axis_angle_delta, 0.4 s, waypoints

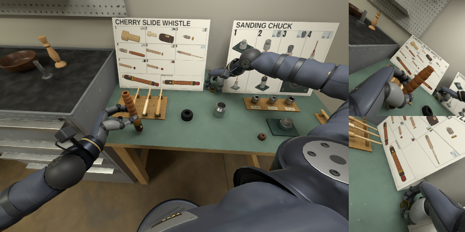R 509 -442 876, 0 0 -100, 98 22 0, 20, tips 15 30 124, 24 65 125, 6 66 125, -10 40 64, -21 39 57. L 439 -39 978, 12 -96 -25, -99 -12 -1, 20, tips 15 -30 124, 23 -65 125, 7 -65 125, -10 -43 56, -22 -42 51. Base. Camera 117 -34 1336, 55 -28 -79, -45 -89 0

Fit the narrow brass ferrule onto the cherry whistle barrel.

right position: 0.0 0.2 1.4; gripper: 0.5; thumb: 0.1 0.6 -0.1; index: 0.0 -0.3 -0.1; middle: 0.0 -0.4 -0.1; ring: 0.0 0.0 -0.5; little: 0.0 0.0 -0.3
left position: 0.0 0.0 0.0; gripper: 0.5; thumb: 0.1 -0.8 -0.2; index: 0.0 0.3 -0.1; middle: 0.0 0.5 -0.2; ring: 0.0 0.0 0.0; little: 0.1 0.1 0.1
base: 0.0 0.0 0.0
